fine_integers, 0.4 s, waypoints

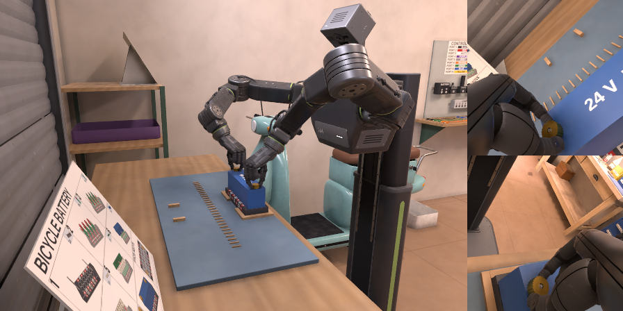R 438 -90 112, 0 -1 -100, -66 76 -1, 9, tips 12 24 104, 13 54 105, 5 37 61, -8 34 55, -18 33 49. L 437 90 112, 0 1 -100, -100 0 0, 8, tips 14 -25 104, 13 -53 105, 5 -37 60, -8 -34 53, -18 -33 48. Base. Camera 791 997 461, -29 -92 -26, -95 30 -1
43772,-9035,11245,10971,-29401,121,894,1198,2392,10401,1278,5400,10526,495,3692,6146,-805,3380,5478,-1758,3298,4918,43721,8983,11224,-22243,22160,132,794,1354,-2452,10448,1349,-5328,10506,501,-3684,5972,-816,-3360,5340,-1776,-3286,4800,0,0,0

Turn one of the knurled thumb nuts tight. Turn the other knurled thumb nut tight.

43762,-9044,11293,-307,-31445,17,0,1385,3628,10099,1412,4239,10221,498,3695,5695,-805,3380,5178,-1672,3300,4617,43561,9164,11086,-9949,29886,169,0,1403,-3709,10097,1503,-4290,10189,502,-3687,5603,-815,-3359,5064,-1672,-3285,4666,5,2,0
